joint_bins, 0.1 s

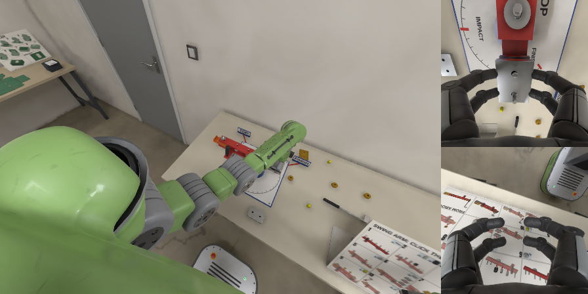R joints 52 -23 79 49 130 134 -31, 326 -513 194, 0 0 -100, -32 95 1, 28, tips 18 -22 130, 18 22 130, -18 22 130, -18 -22 130. L joints -19 37 18 39 37 -114 -124, 623 15 149, 2 1 -100, 100 -1 2, 50, tips 19 32 136, 18 -33 135, -18 -33 135, -18 32 135. Torso joints 831. Base. Camera 99 36 870, 52 31 -79, 51 -86 0

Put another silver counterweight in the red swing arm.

128 128 128 128 128 128 128 57 128 128 128 128 128 128 128 128 128 128 128 128 128 129 127 127 127 130 127 71 128 128 128 128 128 128 128 128 128 128 128 128 128 128 128 128
